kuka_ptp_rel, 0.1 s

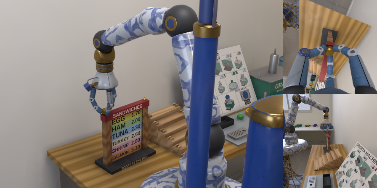R joints 5 15 16 102 -4 64 24, 482 67 240, 0 1 -100, 98 -21 -1, 19, tips 0 -18 145, 15 9 146, -15 9 146. Torso joints 528. Base. Camera -671 797 865, 73 -56 -38, -61 -79 1

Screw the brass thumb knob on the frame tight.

PTP_REL {A1 -0.98, A2 0.07, A3 -1.14, A4 -0.17, A5 0.43, A6 0.16, A7 7.24}
GRIP(3.9)
SET_middle({middle_x -0.9, middle_y -0.7, middle_z 0.4})
